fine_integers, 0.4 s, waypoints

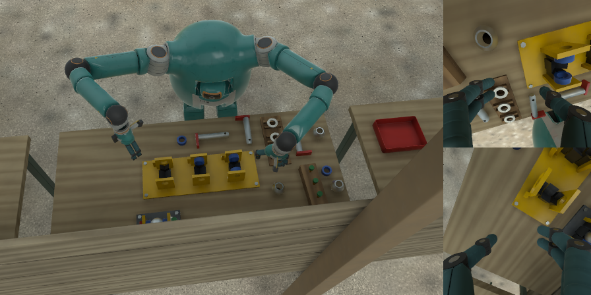R 420 -369 203, 0 0 -100, 83 56 -1, 66, tips 0 -42 145, 12 41 147, -12 41 146. L 500 186 141, -22 -9 -97, -28 -95 15, 74, tips 0 46 145, 12 -45 147, -12 -45 146. Base. Camera 1209 -130 1558, -48 8 -87, 12 99 2
41993,-36945,20251,-14677,-27763,97,6596,0,-4188,14501,1152,4106,14651,-1151,4132,14638,49954,18628,14130,29666,-4470,-3057,7415,0,4610,14536,1151,-4517,14670,-1152,-4513,14637,0,0,0

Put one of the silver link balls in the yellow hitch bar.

41996,-36964,20235,-14680,-27765,116,6595,0,-4210,14501,1152,4152,14649,-1152,4155,14621,52691,30397,13884,28573,-5608,3007,7424,0,4602,14536,1152,-4453,14672,-1152,-4524,14629,-13,9,0
